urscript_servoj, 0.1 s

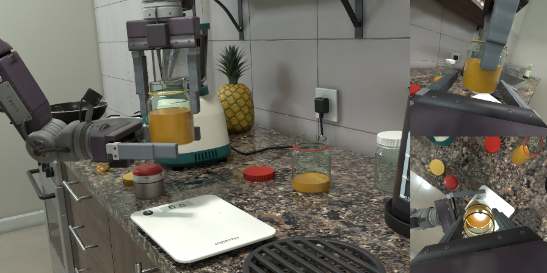R joints 33 25 115 0 41 -40, 343 -375 202, 0 0 -100, 11 -99 0, 75. L joints -49 89 67 138 72 16, 342 -393 142, 3 -100 0, -100 -3 0, 110. Torso joints 831. Camera -389 -684 327, 92 32 -22, 31 -95 -6
servoj([0.5822, 0.4278, 2.0061, 0.0002, 0.7079, -0.6906]) # right
rq_move(80) # right
servoj([-0.8591, 1.5551, 1.1655, 2.4142, 1.2492, 0.2717]) # left
rq_move(0) # left
set_torso([0.831])

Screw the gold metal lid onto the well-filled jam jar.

servoj([0.5828, 0.4784, 2.0329, -0.0013, 0.6302, -0.6887]) # right
rq_move(104) # right
servoj([-0.8597, 1.5537, 1.1696, 2.4153, 1.2516, 0.2692]) # left
